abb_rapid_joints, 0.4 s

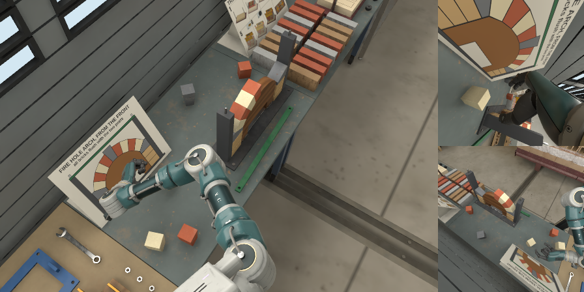R joints 67 45 -96 83 25 -102 60, 534 -399 161, -43 -68 -59, 86 -52 -2, 70, tips 15 4 125, 24 89 125, 6 90 125, -10 41 66, -22 39 59. Torso joints 882. Base. Camera 46 32 1369, 22 -46 -86, -90 -44 1
MoveAbsJ [66.5,45.4,-96.4,83.0,24.5,-101.6,59.7], vmax, fine, tool0;
g_MoveTo 70.3;
Set_thumb [14.8,4.2,124.5];
Set_index [23.5,89.4,125.5];
Set_middle [5.9,89.5,125.5];
Set_ring [-10.0,40.6,65.6];
Set_little [-21.6,39.4,59.4];
Set_torso [881.9];
Set_base [0.0,0.0,0.0];

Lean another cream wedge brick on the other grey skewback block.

MoveAbsJ [59.9,39.0,-99.1,68.1,21.2,-100.8,60.8], vmax, fine, tool0;
g_MoveTo 70.0;
Set_thumb [14.7,4.4,124.5];
Set_middle [5.9,89.4,125.5];
Set_ring [-10.0,40.7,65.4];
Set_little [-21.5,39.5,59.1];
